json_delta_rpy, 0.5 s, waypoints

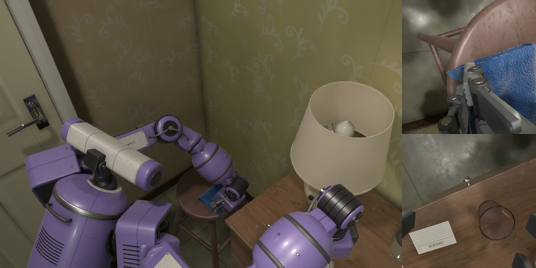R 333 -590 1004, -3 4 -100, 77 64 0, 128. L 582 -112 479, 6 33 -94, 13 93 34, 3. Camera -132 -687 1947, 50 46 -74, 62 -78 -7

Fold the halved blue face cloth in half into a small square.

{"right": {"position": {"x": 0.2, "y": 0.0, "z": -0.1}}, "left": {"position": {"x": 10.9, "y": 34.7, "z": 42.8}, "rotation": {"roll": -13.1, "pitch": 2.0, "yaw": 1.0}, "grip": 0.06}}
